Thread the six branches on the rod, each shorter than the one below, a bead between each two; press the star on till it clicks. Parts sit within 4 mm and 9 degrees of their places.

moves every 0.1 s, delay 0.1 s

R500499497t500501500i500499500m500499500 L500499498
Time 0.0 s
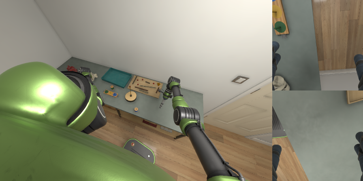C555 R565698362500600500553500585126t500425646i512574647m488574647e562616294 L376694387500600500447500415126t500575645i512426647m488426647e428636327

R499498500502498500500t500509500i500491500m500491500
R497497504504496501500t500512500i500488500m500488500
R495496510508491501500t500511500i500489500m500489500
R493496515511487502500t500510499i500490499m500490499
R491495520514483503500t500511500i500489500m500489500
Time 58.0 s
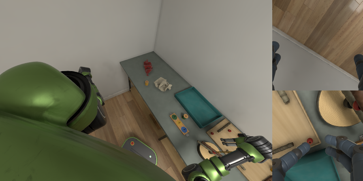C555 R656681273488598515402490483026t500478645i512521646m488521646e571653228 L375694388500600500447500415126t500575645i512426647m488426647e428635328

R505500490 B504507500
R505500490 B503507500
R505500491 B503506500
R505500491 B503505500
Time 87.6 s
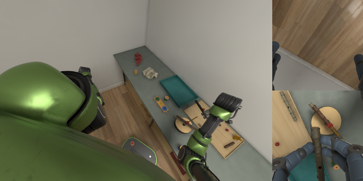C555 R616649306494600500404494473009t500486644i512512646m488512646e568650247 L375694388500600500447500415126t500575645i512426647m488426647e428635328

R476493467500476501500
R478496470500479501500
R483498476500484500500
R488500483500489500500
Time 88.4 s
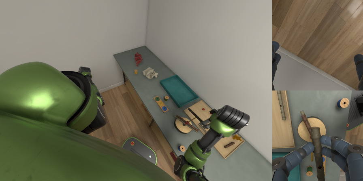C555 R607648295493600498415493447009t500486644i512512646m488512646e562653237 L376694388500600500447500415126t500575645i512426647m488426647e428635328

hold
R500500499500500500500
R501500499
R504501503
R507502507
R509503509
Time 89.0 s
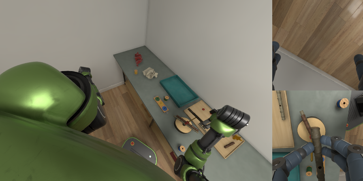C555 R607648296493600497416493447009t500486644i512512646m488512646e563653238 L376694388500600500447500415126t500575645i512426647m488426647e428635328

R509504508
R506505505
R503506502
R501509500
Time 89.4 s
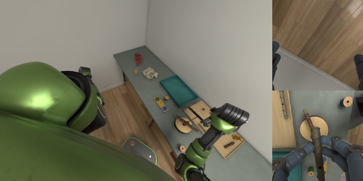C555 R609650298493600497415493447009t500486644i512512646m488512646e564652239 L375694388500600500447500415126t500575645i512426647m488426647e428635328

R500512498
R500520498
R501529498
R501542499
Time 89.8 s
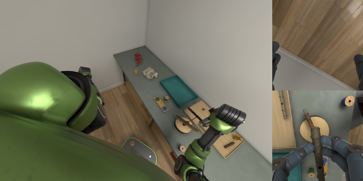C555 R609655298493600497416493447009t500486644i512512646m488512646e561653235 L376694388500600500447500415126t500575645i512426647m488426647e428635328

R501553499
R500560499
R500561498
R500553498
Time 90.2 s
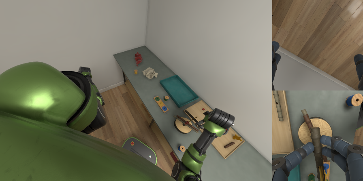C555 R610669299493600497416493447009t500486644i512512646m488512646e556655227 L376694388500600500447500415126t500575645i512426647m488426647e428635328

R500541498t500509497i500490496m500492497
R500527498t500503499i500497499m500497499
R500516499t500499500i500501500m500501500
R500508499t500498500i500502500m500502500
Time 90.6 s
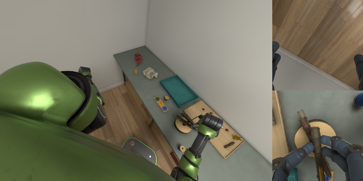C555 R610683298493600497415493447011t500485645i512513646m488513646e553655223 L376694388500600500447500415126t500575645i512426647m488426647e428635328

R500503499t500497500i500503500m500504500
Rt500496500i500504500m500504500
Rt500495500i500506500m500506500
Rm500505500
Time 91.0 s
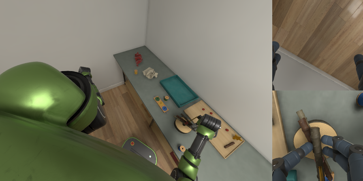C555 R610683298493600497415493447019t500481645i512517646m488517647e553655223 L376694388500600500447500415126t500575645i512426647m488426647e428635328

Ri500504501
R501498498t500499501
R503491497
R508483497500501500500t500498500i500502500m500502500
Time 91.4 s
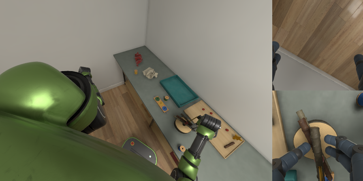C555 R610683298493600497415493447025t500478645i512520647m488521647e553655223 L376694388500600500447500415126t500575645i512426647m488426647e428635328

R522482507503506502500t500498500i500502500
R536486520506511504500
R547496533508516506500
R553503542510518507500
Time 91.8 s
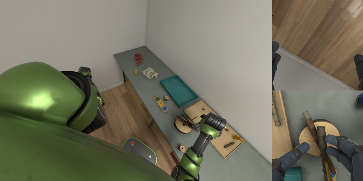C555 R618679303490599503411492454029t500477645i512522647m488522647e559654230 L376694388500600500447500415126t500575645i512426647m488426647e428635328

R555511546511519507500
R556515546512520506500
R555519546512520505500
R555522546512520504500
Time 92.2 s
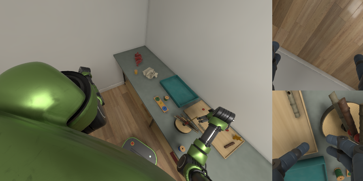C555 R632682316485598514405490470029t500477645i512522647m488522647e571650242 L375694388500600500447500415126t500575645i512426647m488426647e427635328

R554525545512520504500
R553527545512520503500
R552531544512519502500
R550533542512519501500
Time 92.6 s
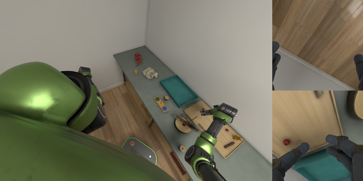C555 R649690331485594529401487489029t500477645i512522647m488522647e582644252 L375694388500600500447500415126t500575645i512426647m488426647e427635328

R544534538511517501500
R537531532510515501500
R527525523507511500500
R518517515505507500500
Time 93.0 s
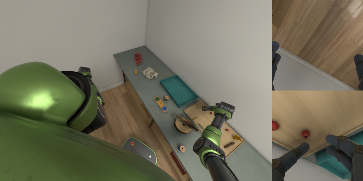C555 R663699343489590542401486505029t500477645i512522647m488522647e591635260 L375694388500600500447500415126t500575645i512426647m488426647e427635328

R509510508503504499500
hold
hold
hold
